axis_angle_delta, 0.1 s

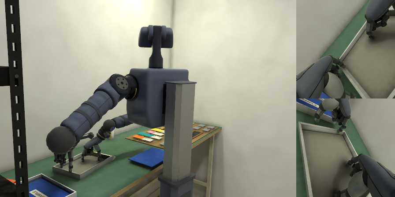R 392 161 18, 0 0 -100, 50 87 0, 50, tips 16 3 124, 15 92 125, 6 44 74, -10 41 66, -21 40 60. L 329 343 43, -9 10 -99, -100 -5 8, 53, tips 15 -1 124, 16 -93 126, 6 -43 73, -10 -40 65, -21 -39 59. Base. Camera -765 835 583, 71 -69 -15, -69 -72 3

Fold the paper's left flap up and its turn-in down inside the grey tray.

right position: 0.1 -0.2 1.7; rotation: 0.46 -0.79 -0.41 0.2; gripper: 5.0; thumb: -0.1 0.0 0.1; index: 0.0 0.2 0.1; middle: 0.0 0.0 0.0; ring: 0.0 0.0 0.0; little: 0.0 0.0 -0.1
left position: 0.0 -0.1 2.2; rotation: -0.43 -0.70 -0.57 3.5; gripper: 5.7; thumb: 0.0 0.2 0.0; index: -0.1 -0.3 0.0; middle: 0.0 0.0 0.1; ring: 0.0 0.0 0.0; little: 0.0 0.1 0.1
base: 0.0 0.0 0.0
